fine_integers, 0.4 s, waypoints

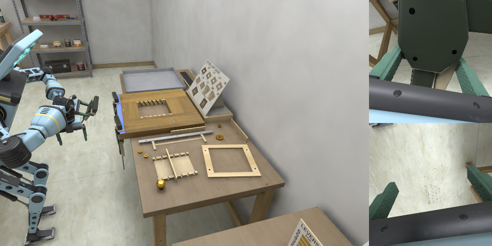R 413 -305 937, 0 0 -100, 100 -1 0, 110. L 500 263 792, 87 0 -49, -23 -89 -40, 82. Base. Camera 550 -1440 1712, 33 77 -54, 93 -38 4
41289,-30480,93729,-22298,-22104,4,11000,49964,26287,79229,-24535,6019,-14273,8154,0,0,0

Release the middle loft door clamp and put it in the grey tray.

41245,-30487,93760,-22306,-22110,6,11000,51298,34706,84226,-25116,9366,-10723,7226,-1,-1,0
